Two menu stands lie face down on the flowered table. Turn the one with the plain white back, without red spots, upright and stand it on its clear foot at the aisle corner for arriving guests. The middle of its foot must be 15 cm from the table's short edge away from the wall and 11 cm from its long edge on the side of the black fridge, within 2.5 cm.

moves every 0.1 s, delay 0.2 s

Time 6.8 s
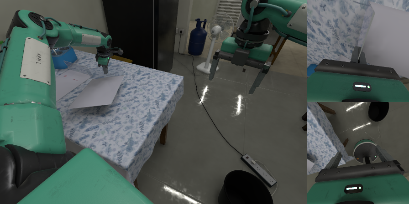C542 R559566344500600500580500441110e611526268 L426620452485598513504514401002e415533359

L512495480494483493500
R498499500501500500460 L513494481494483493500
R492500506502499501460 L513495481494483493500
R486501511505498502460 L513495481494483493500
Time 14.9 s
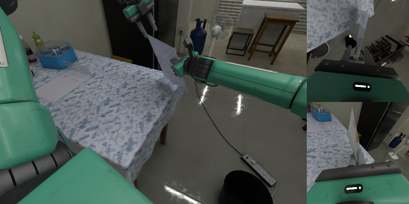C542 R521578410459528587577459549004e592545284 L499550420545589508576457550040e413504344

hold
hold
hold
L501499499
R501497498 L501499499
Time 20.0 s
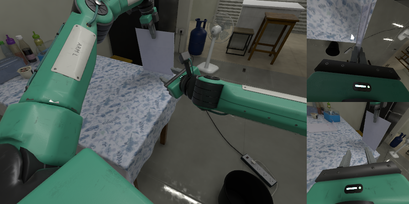C542 R512574373459528587577459550045e612552273 L501569461525595517536475590004e456525363

hold
L500497496
R500500498 L500496495
R499500498
hold
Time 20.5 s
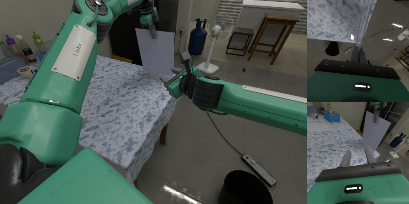C542 R512574373459528587576459550045e612552273 L501569461525595517535475590004e456525363

hold
hold
L502504498
L504511499
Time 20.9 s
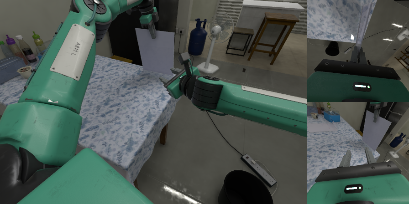C542 R512574373459528587576459550045e612553274 L501569461525595517535474590004e455524363

L504514499
L503512498
L501509497
R500498498 L500506497
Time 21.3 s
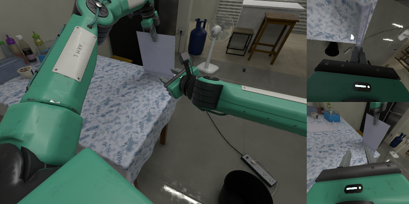C542 R512574373459528587577459550045e612553274 L503574461526595517535474590004e456526364

L499504497
hold
hold
hold
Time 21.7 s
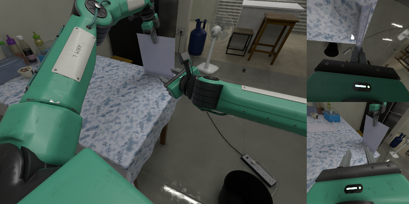C542 R512574373459528587577459550045e612553274 L503576462526595518535473590004e455527365

L500501497499500500524
L499497497499500500540
L498487496500500500540
L495476494500500500540
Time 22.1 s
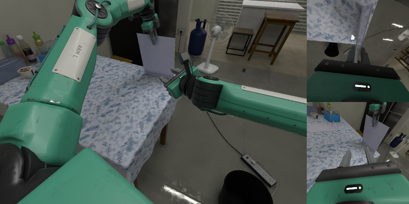C542 R512574373459528587577459550045e612553274 L503576461526595517535474590030e455527364

L491463491500500500531
L489454489
L487450488
L487451489
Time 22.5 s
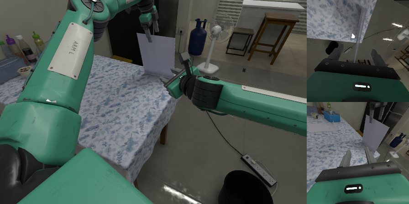C542 R512574373459528587576459550045e612553274 L500565460526595517535474590090e454524363

L491462491
L494473493
L497486495
L498494496
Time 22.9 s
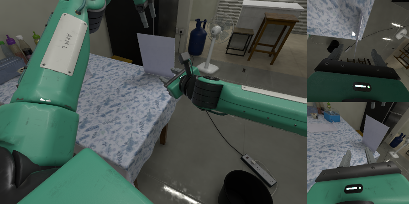C542 R512574373459528587576459550045e612553274 L496547457526595517535474590090e454517360

hold
hold
hold
hold
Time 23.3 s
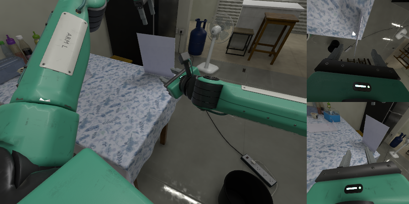C542 R512574373459528587576459550045e612553274 L495545456526595517535474590090e454516360

L500500497
hold
hold
hold
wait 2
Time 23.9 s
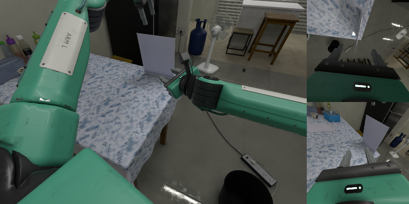C542 R512574373459528587576459550045e612553274 L495545456526595517535474590090e454516360

hold
hold
hold
hold
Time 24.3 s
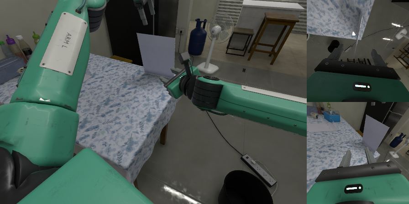C542 R512574373459528587576459550045e612553274 L495545456526595517535474590090e454516360

hold
hold
hold
hold
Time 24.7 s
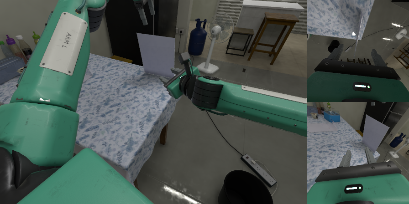C542 R512574373459528587576459550045e612553274 L495545456526595517535474590090e454516360

done
